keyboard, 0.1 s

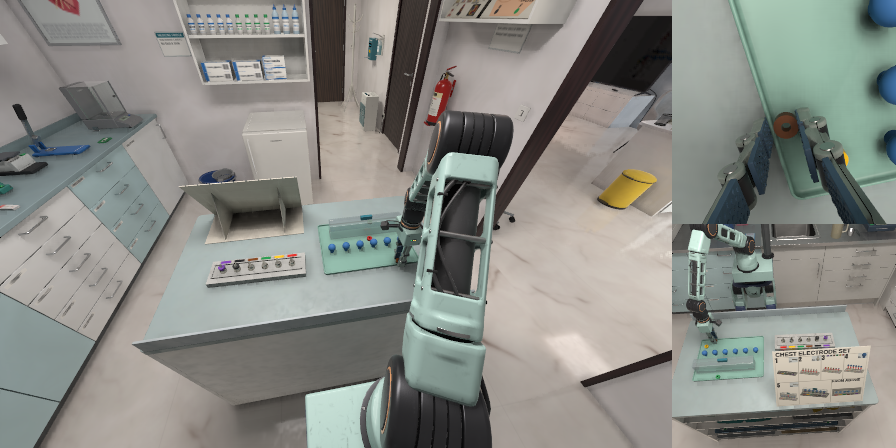R 246 685 543, 0 100 -1, -16 1 99, 26. Base. Camera 1572, 0 68 73, 100 0 0

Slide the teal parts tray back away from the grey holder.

> a2 r6 x10
